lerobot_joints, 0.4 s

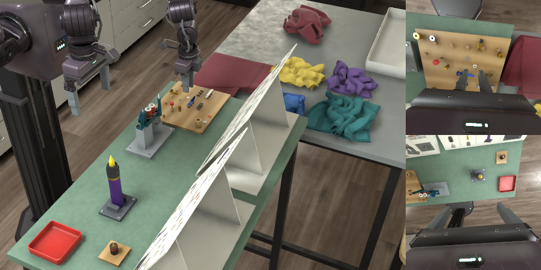R joints 164 36 -146 100 -85 51 128, 441 -288 328, 0 0 -100, 0 -100 0, 110. L joints 119 44 -127 113 -67 13 -23, 443 209 63, -1 0 -100, -3 100 0, 24. Torso joints 749. Base. Camera 1134 -1083 1047, -34 69 -63, 90 44 0
{"right_j1.pos": 163.7, "right_j2.pos": 35.7, "right_j3.pos": -145.6, "right_j4.pos": 100.3, "right_j5.pos": -84.6, "right_j6.pos": 51.4, "right_j7.pos": 128.1, "right_grip.pos": 100, "left_j1.pos": 119.2, "left_j2.pos": 43.9, "left_j3.pos": -127.4, "left_j4.pos": 113.1, "left_j5.pos": -67.2, "left_j6.pos": 12.9, "left_j7.pos": -23.4, "left_grip.pos": 22, "t1.pos": 749.3, "forward.pos": 0.0, "left.pos": 0.0, "turn_left.pos": 0.0}

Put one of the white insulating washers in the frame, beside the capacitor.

{"right_j1.pos": 163.6, "right_j2.pos": 35.6, "right_j3.pos": -145.6, "right_j4.pos": 100.3, "right_j5.pos": -84.6, "right_j6.pos": 51.4, "right_j7.pos": 128.1, "right_grip.pos": 100, "left_j1.pos": 117.6, "left_j2.pos": 44.7, "left_j3.pos": -127.7, "left_j4.pos": 112.6, "left_j5.pos": -66.6, "left_j6.pos": 11.3, "left_j7.pos": -25.8, "left_grip.pos": 22, "t1.pos": 749.6, "forward.pos": 0.0, "left.pos": 0.1, "turn_left.pos": 0.0}
